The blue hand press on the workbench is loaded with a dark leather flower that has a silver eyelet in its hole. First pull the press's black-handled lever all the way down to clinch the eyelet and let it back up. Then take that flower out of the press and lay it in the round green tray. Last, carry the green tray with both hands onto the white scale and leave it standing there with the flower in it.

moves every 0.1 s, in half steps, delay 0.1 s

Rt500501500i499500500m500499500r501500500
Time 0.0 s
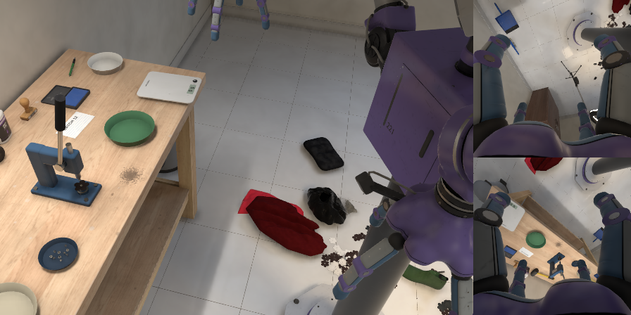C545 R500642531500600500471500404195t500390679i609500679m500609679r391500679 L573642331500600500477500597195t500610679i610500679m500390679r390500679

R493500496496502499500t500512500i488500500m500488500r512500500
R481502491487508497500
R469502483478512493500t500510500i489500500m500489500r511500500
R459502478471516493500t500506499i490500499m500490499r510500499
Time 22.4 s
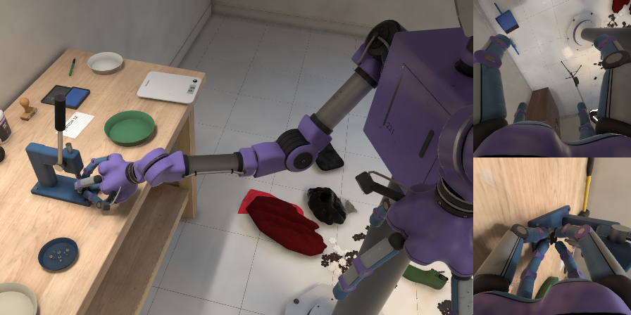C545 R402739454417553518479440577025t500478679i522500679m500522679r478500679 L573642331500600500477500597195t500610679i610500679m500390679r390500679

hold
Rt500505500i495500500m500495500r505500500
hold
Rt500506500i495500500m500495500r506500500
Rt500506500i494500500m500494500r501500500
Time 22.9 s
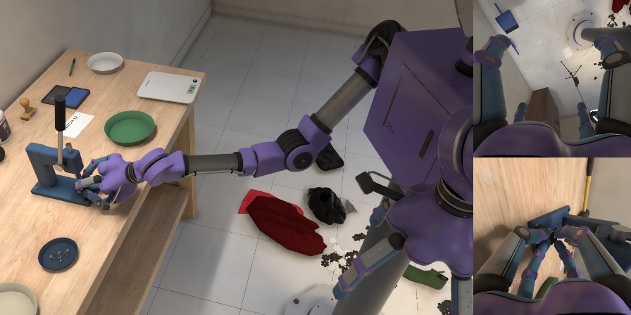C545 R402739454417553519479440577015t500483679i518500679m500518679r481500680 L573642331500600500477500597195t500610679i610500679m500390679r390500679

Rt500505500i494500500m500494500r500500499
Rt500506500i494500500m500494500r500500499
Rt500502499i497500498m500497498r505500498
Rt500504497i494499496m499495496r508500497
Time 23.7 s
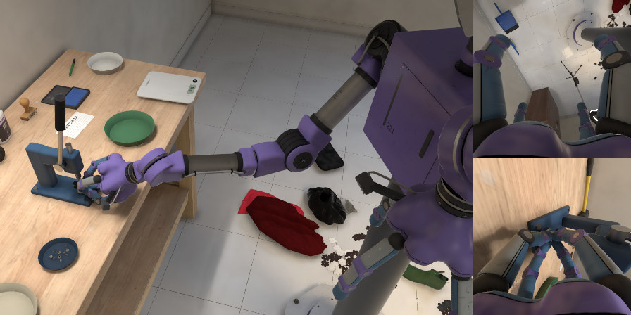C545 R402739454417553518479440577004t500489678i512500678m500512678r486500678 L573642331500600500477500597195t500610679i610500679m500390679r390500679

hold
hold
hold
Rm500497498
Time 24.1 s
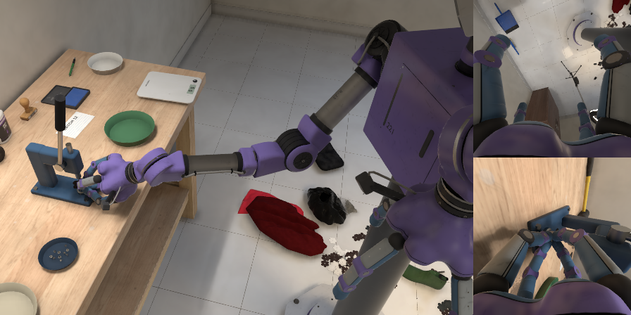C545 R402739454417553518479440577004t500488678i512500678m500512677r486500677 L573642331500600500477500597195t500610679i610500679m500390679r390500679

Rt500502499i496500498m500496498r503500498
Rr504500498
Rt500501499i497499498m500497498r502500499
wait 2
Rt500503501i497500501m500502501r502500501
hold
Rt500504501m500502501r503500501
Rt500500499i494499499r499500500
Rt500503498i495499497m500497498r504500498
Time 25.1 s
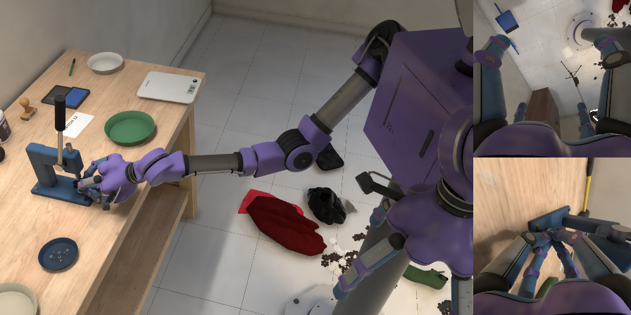C545 R402739454417553518479440577005t500489680i512501680m500515679r486500679 L573642331500600500477500597195t500610679i610500679m500390679r390500679

R498498501t500505496i492499495m500494497r506500496
R501494502t500505498i495499496m500495498r505500497
R502492501
R504490501
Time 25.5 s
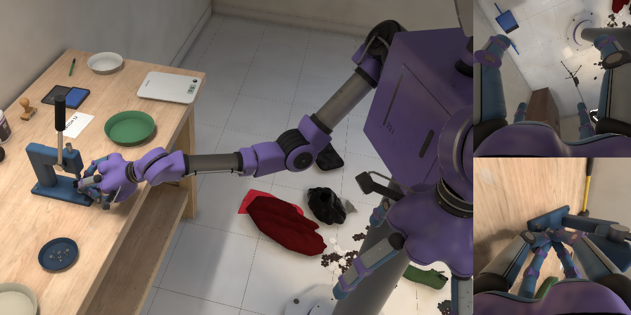C545 R402738454417553518479440577003t500490679i511501679m499513678r487500678 L573642331500600500477500597195t500610679i610500679m500390679r390500679

R504490501t500501500i495499500m501497501r504500501
R506492500m501496501
R506496500m501495500r505500500
R504498501t500503499i496499498
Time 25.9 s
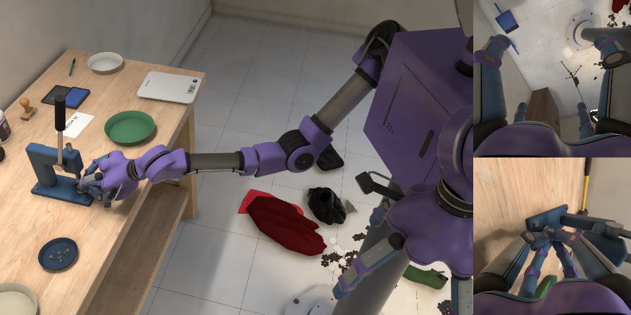C545 R404736454417553518479440577004t500488680i511500681m500512681r488500681 L573642331500600500477500597195t500610679i610500679m500390679r390500679

Rt500507497i490500495m500492496r509500496
Rt500508496i489500494m500491495r510500495
Ri490500495m500493496r508500496
hold
R510494499499498498500t500505497i492500496m501495497r506500496
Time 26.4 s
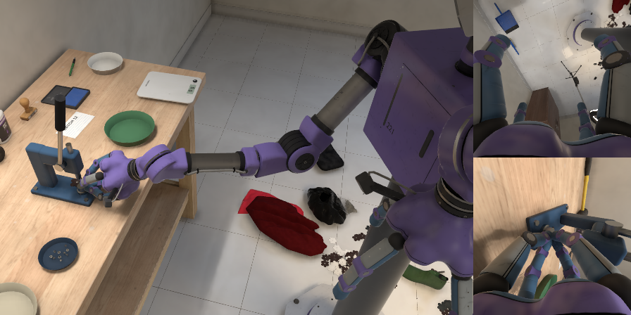C545 R404736454417553518479440577002t500489680i510501681m499512680r488500681 L573642331500600500477500597195t500610679i610500679m500390679r390500679

R529486499498494494500t500499498i499500497m500500498r500500497
R542482503497486490500t500494499i506500498m500505499r495501498
R544482511499480488500t500493499i508500498m500506499r494501499
R533484522500470485500
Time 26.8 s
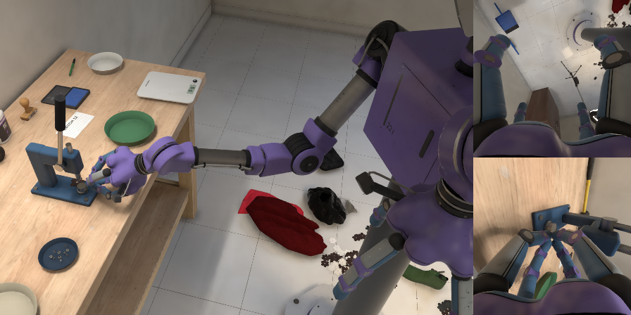C545 R412733455419558511469442576011t500485679i514500679m499515679r485501678 L573642331500600500477500597195t500610679i610500679m500390679r390500679

R515490533502460483500
R494498547504452482500i501500500r499499500
R475500556504450484500
R468500560503450487500
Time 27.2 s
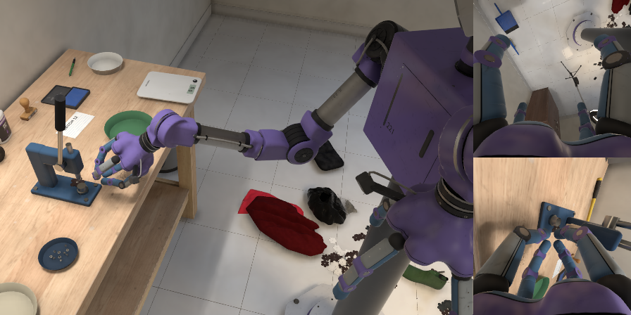C545 R412733462426567488441445560016t500482679i518501679m499518679r482500679 L573642331500600500476500597195t500610679i610500679m500390679r390500679

R466500559501450487500
R466500552501454489500
R466498542502462491500
R471498532502470491500
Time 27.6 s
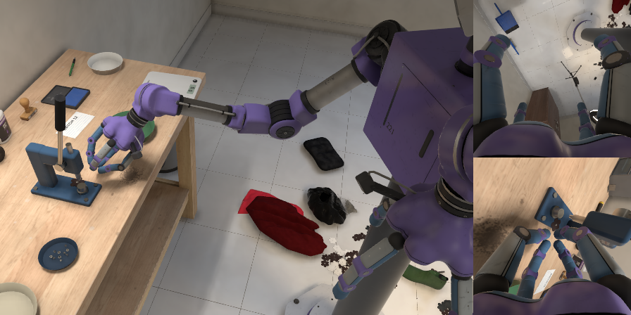C545 R405733472439572468422450536017t500482679i518501678m499518679r482500679 L573642331500600500477500597195t500610679i610500679m500390679r390500679

R476498525500478492500
R484500517499486496500
R494500508499494498500
hold
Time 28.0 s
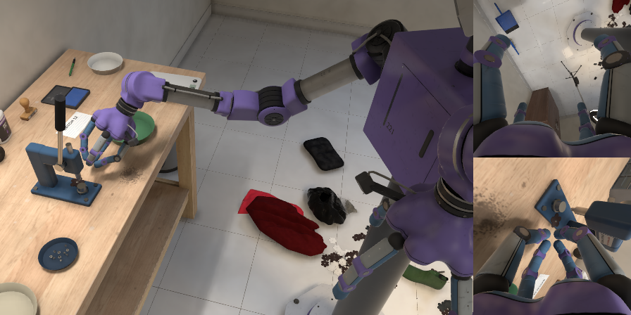C545 R402733475446574461416453527017t500482679i518501678m499518679r482500679 L573642331500600500477500597195t500610679i610500679m500390679r390500679

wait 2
Rt500498500
hold
Rt500499499
Rt500498500
Rt500497500
Rt500496501
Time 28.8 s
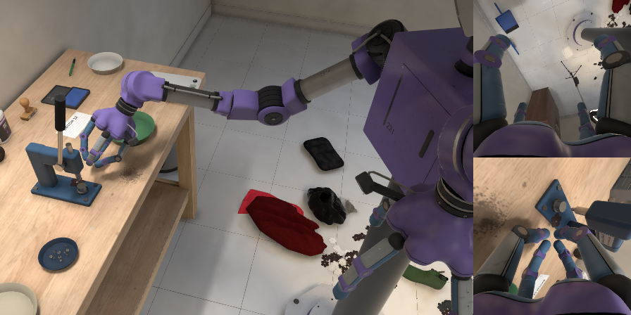C545 R402733475446574461416453527018t500480678i518501678m499518679r482500679 L573642331500600500477500597195t500610679i610500679m500390679r390500679

Rt500496501
Rt500496501
Rt500496501
Rt500496501
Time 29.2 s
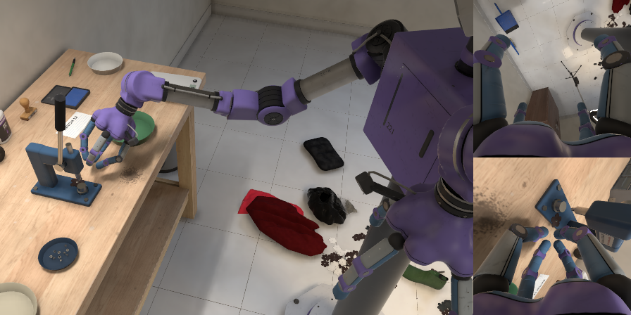C545 R402733475446574461416453527024t500474680i518501678m499518679r482500679 L573642331500600500477500597195t500610679i610500679m500390679r390500679

Rt500496501
Rt500496501
Rt500495501
R492496502499502502500t500487502
R483492507497504503500t500487502
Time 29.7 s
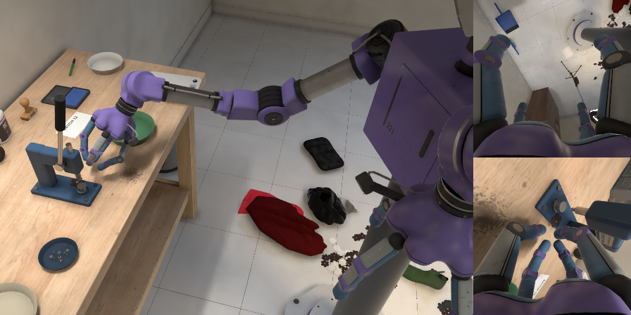C545 R402733475445574461416453527031t500468681i518501678m499518679r482500679 L573642331500600500477500597195t500610679i610500679m500390679r390500679

R476490510493508504500t500487501
R471490514489512507500t500487501
R467492515486516510500t500486501
R462490514485518512500t500486500
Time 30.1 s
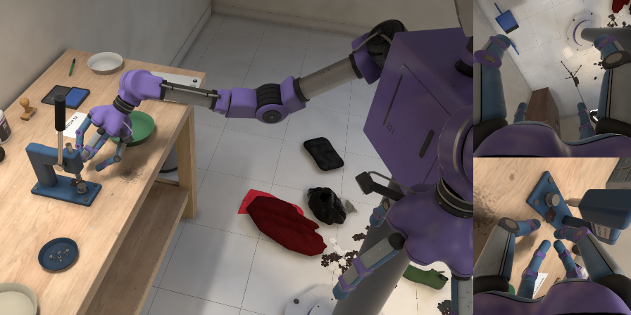C545 R396731478440570461420452536048t500450683i518501678m499518679r482500679 L573642331500600500477500597195t500610679i610500679m500390679r390500679

R461490510483518513500t500486500
R461490508483518513500t500486499
R463494508484518510500t500485499
R464496505488516509500t500486498
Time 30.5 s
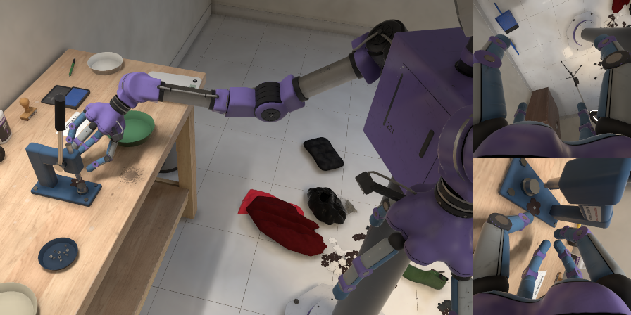C545 R388728480430560461430451552066t500432683i518501678m499518679r482500679 L573642331500600500477500597195t500610679i610500679m500390679r390500679

R468498504490512509500t500486498
R474498503493510506500t500486497
R482498501497506503500t500488497
R494500500499502502500
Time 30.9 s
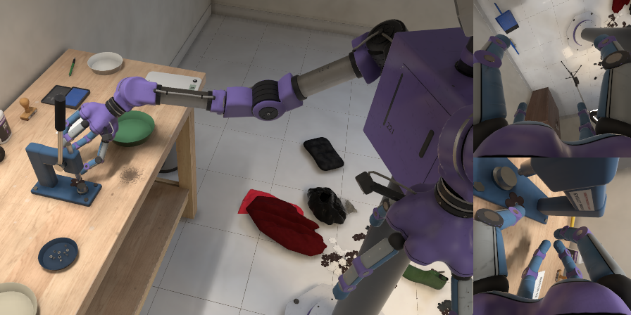C545 R382728481424554463436452560082t500416681i518501678m499518679r482500679 L573642331500600500477500597195t500610679i610500679m500390679r390500679

hold
R500500500t500499500
hold
R499502498
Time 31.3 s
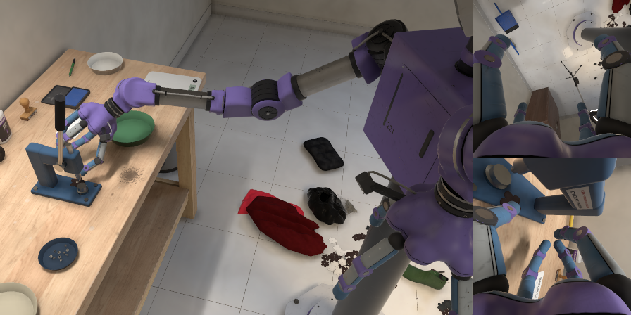C545 R381728481424553463437451561089t500409679i518501678m499518679r482500679 L573642331500600500477500597195t500610679i610500679m500390679r390500679

R494508491
R485512483
R484514479
R487518483
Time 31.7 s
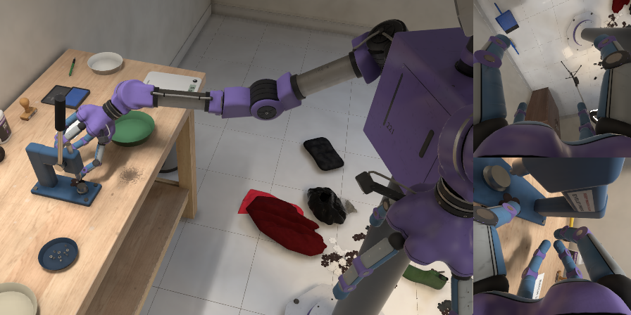C545 R379729478424553463437451561089t500409679i518501678m499518679r482500679 L573642331500600500477500597195t500610679i610500679m500390679r390500679

R491516490
R497512497
R501508502t500498500
R502508506t500494500
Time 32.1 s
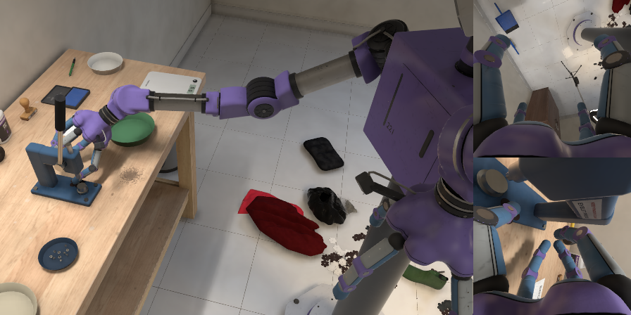C545 R377732477424553463437452561088t500410679i518501678m499518679r482500679 L573642331500600500477500597195t500610679i610500679m500390679r390500679

R503508512t500492499
R506508515t500491499
R509510518t500490498
R510510522
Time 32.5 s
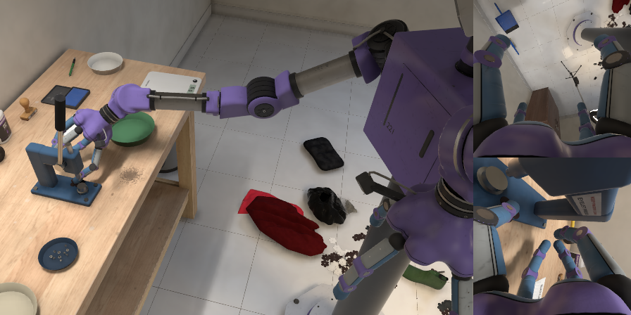C545 R378731478424553463437452562092t500407679i518501678m499518679r482500679 L574642331500600500476500597195t500610679i610500679m500390679r390500679

R510512524
R510514524t500496499
R509518520t500500501
R511522518t500503501
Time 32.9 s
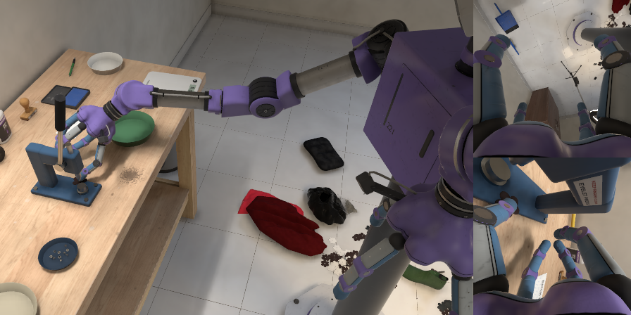C545 R379731483424552462437453562096t500403678i518501678m499518679r482500679 L574642331500600500477500597195t500610679i610500679m500390679r390500679

R511526518t500506501
R513530517t500505500
R512514513t500502499
R516506512t500498499
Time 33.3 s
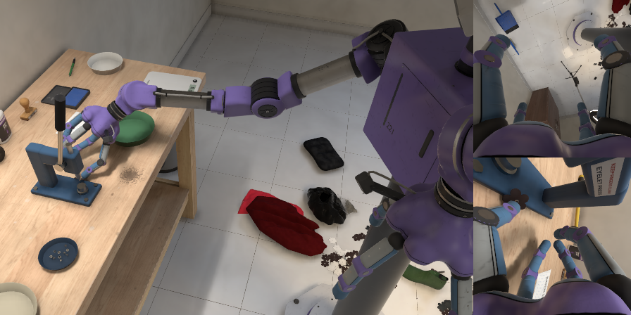C545 R382735486424553463437452561088t500410680i518501678m499518679r482500679 L573642331500600500477500597195t500610679i610500679m500390679r390500679

R517502516
R519502518t500499500
R513502511t500499500
Rt500498500
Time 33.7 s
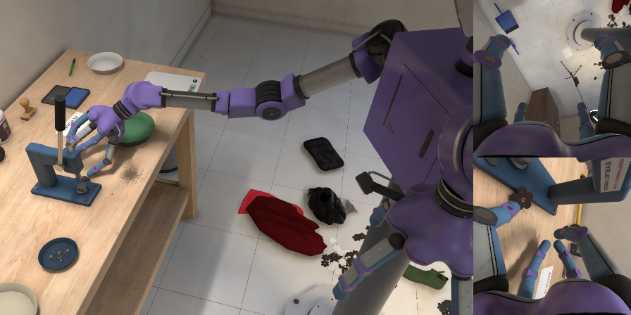C545 R385736489424553463437451561090t500409679i518501678m499518679r482500679 L573642331500600500477500597195t500610679i610500679m500390679r390500679

Rt500495500
hold
R500502500t500494500
R498498499t500493499
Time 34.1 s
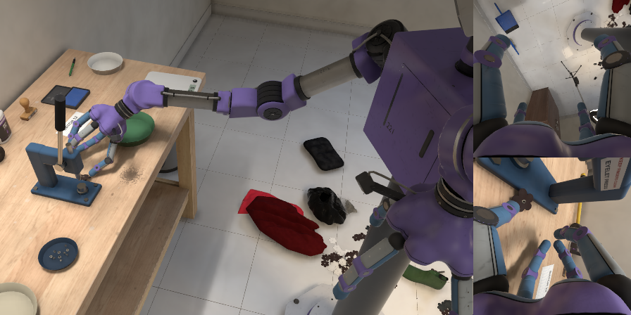C545 R385736489424553463437452561091t500407679i518501678m499518679r482500679 L573642331500600500477500597195t500610679i610500679m500390679r390500679

R492488494t500492499
R486484487
R477484483t500501500
R477494485t500507500
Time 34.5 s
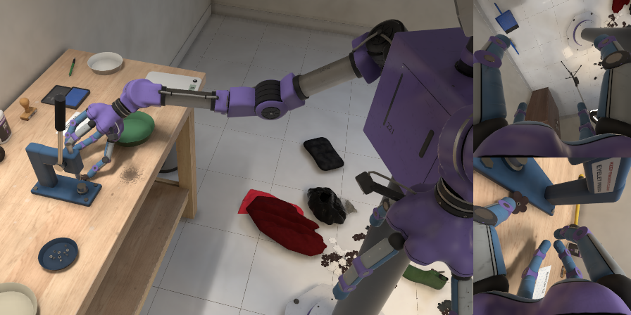C545 R383733487424553463437451561098t500400679i518500678m499518679r482500679 L574642331500600500477500597195t500610679i610500679m500390679r390500679

R483500490t500508500
R493508496
R498508499
R501506502
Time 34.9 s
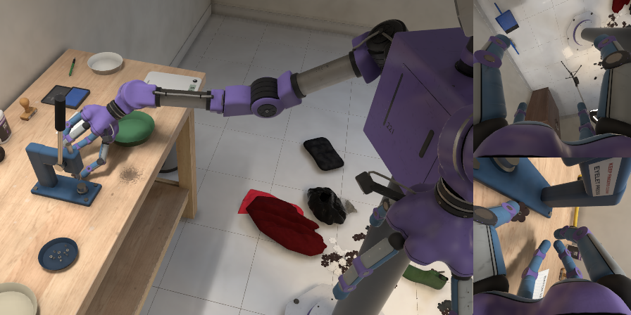C545 R380734486424553463437451561090t500408679i518501678m499518679r482500679 L573642331500600500477500597195t500610679i610500679m500390679r390500679

R502502506
R503504510
R504506509
R506508507
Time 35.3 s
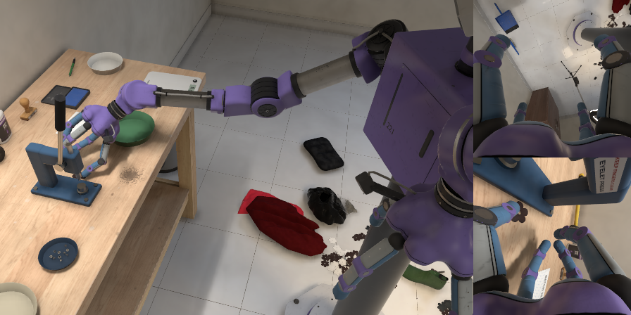C545 R381735487424553463437451561090t500408679i518501678m499518679r482500679 L573642331500600500476500597195t500610679i610500679m500390679r390500679

R508506508
R511506510
R515502510
R521502511t500498501
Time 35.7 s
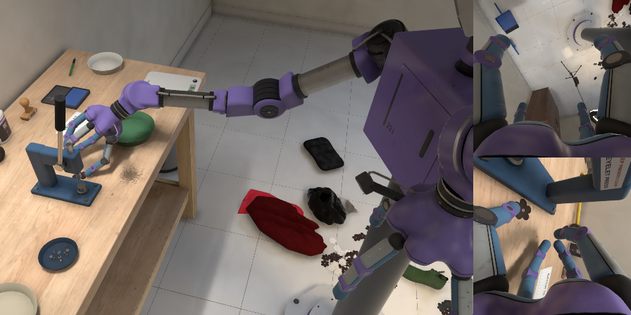C545 R383736489423553463437451561089t500409679i518501678m499518679r482500679 L573642331500600500476500597195t500610679i610500679m500390679r390500679

R528502511t500497501
R534502512500500500500
R540502512t500494500
R544504511t500492499
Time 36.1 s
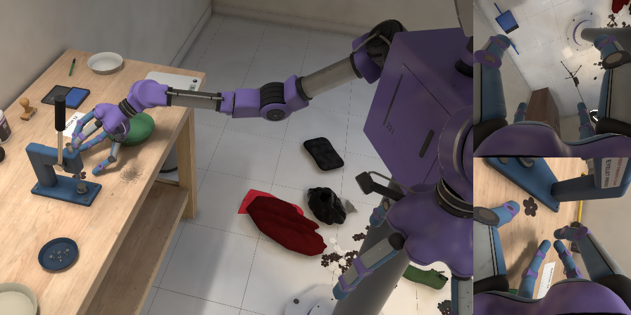C545 R390735491423553464437452561091t500407680i518501678m499518679r482500679 L573642331500600500476500597195t500610679i610500679m500390679r390500679

R544504511t500491498
R544506509t500493497
R542506510t500495496
R539506508t500498497
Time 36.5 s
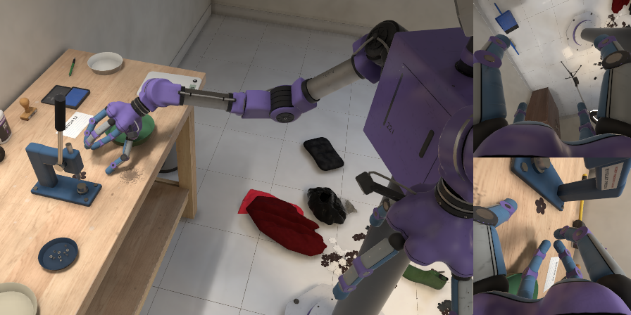C545 R399735494423553464438452562095t500403678i518501678m499518679r482500679 L573642331500600500476500597195t500610679i610500679m500390679r390500679

R533506508t500502498
R527504507t500504501
R522502505t500506504
R515502502t500508504
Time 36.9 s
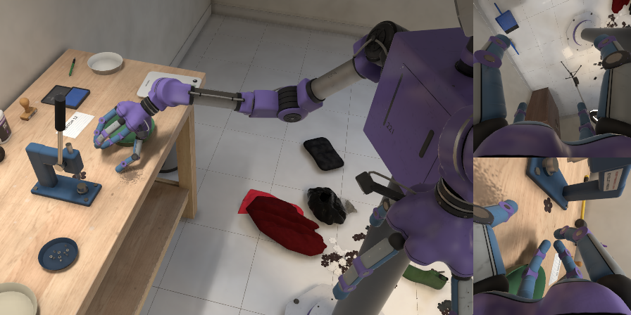C545 R405736495423553464437452561092t500407677i518501678m499518679r482500679 L573642331500600500477500597195t500610679i610500679m500390679r390500679

Rt500508504
Rt500504503
R500500500t500497500
Rt500495498
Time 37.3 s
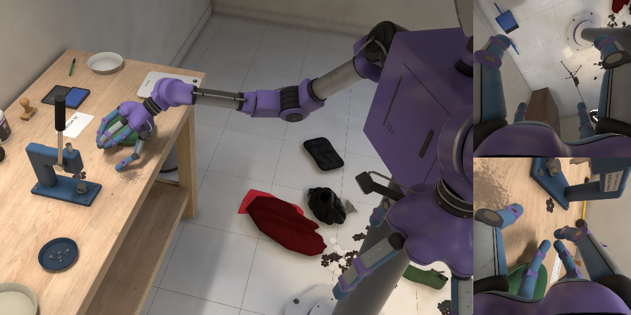C545 R406736495423553463437451561084t500414682i518501678m499518679r482500679 L573642331500600500477500597195t500610679i610500679m500390679r390500679

R500498500t500492496
R494488502501506502500t500492496
R488478501501512502500t500490496
R472470497501514502500t500497499
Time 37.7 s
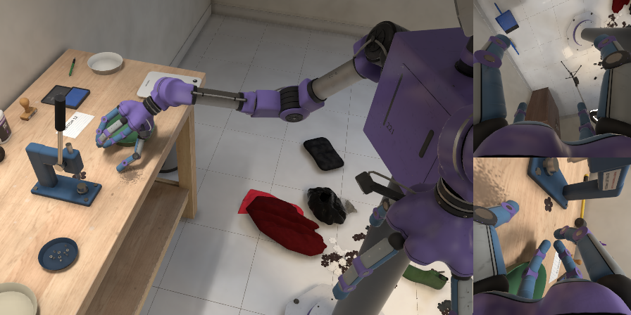C545 R405734495422552467440451563094t500404677i518501678m499518679r482500679 L573642331500600500477500597195t500610679i610500679m500390679r390500679

R455472495502516501500t500503501
R437476496503518503500t500506502
R424482495501520504500
R420492494501520504500
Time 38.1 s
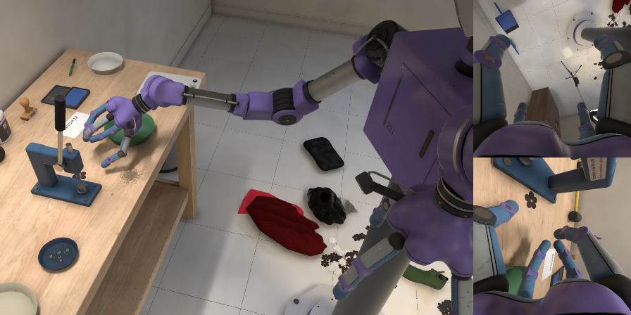C545 R392729495417551477449449570091t500408679i518501678m499518679r482500679 L573642331500600500477500597195t500610679i610500679m500390679r390500679

R423502491503520503500
R434512493502514501500t500501500
R447518493501508502500
R464524497
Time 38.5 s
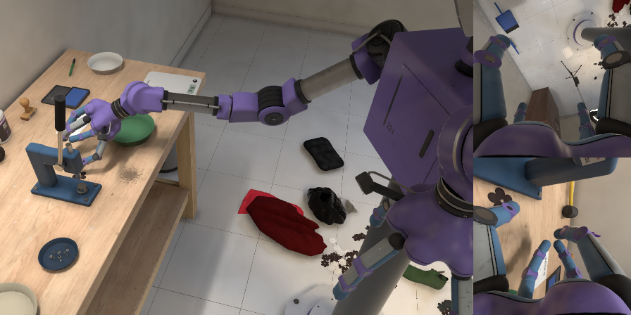C545 R378730494415550485456448574089t500409679i518501678m499518679r482500679 L573642331500600500477500597195t500610679i610500679m500390679r390500679

R481526497
R491522498
R498514499
R506508498
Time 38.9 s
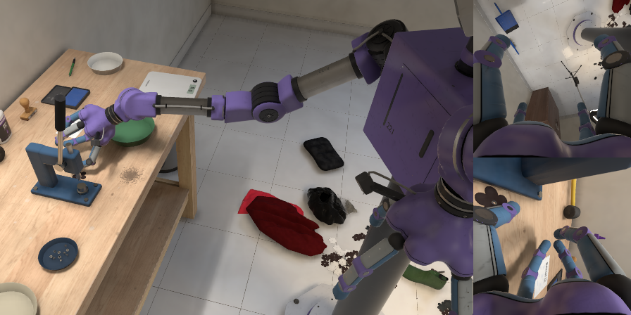C545 R375734493415550485457448574089t500409679i518501678m499518679r482500679 L573642331500600500477500597195t500610679i610500679m500390679r390500679

R512504497
R514502496
R513500494t500497500
R517500495t500498500
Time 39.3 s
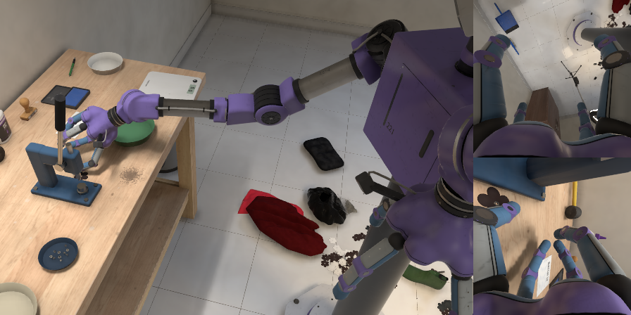C545 R378735493415550486457448574089t500409679i518501678m499518679r482500679 L573642331500600500477500597195t500610679i610500679m500390679r390500679

R522500496t500496501
R530502496t500496501
R536502495t500495500
R542504493t500494499
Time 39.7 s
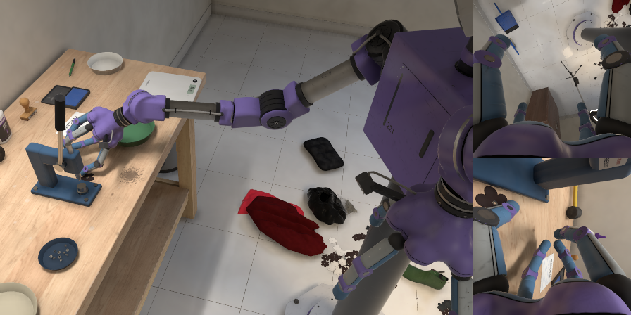C545 R384735491414550486457448574092t500407680i518501678m499518679r482500679 L573642331500600500476500597195t500610679i610500679m500390679r390500679

R544504493t500494498
R545504490
R545504490t500496497
R545506492t500498498
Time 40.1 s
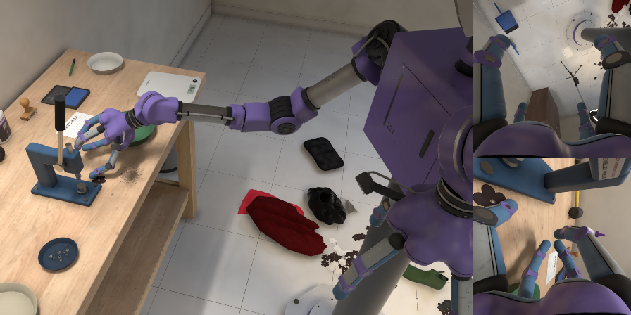C545 R393735490414550486458448574094t500404678i518501678m499518679r482500679 L573642331500600500476500597195t500610679i610500679m500390679r390500679

R545504492t500500498
R545504492t500502500
R545504490t500503502
R545502490t500506504
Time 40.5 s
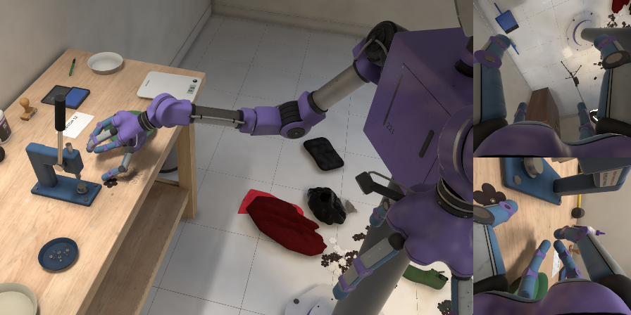C545 R403735488414550486458448574091t500407678i518501678m499518679r482500679 L573642331500600500477500597195t500610679i610500679m500390679r390500679

R543502491t500508504
R535502493t500505503
R526500495t500497501
R514500498t500495498
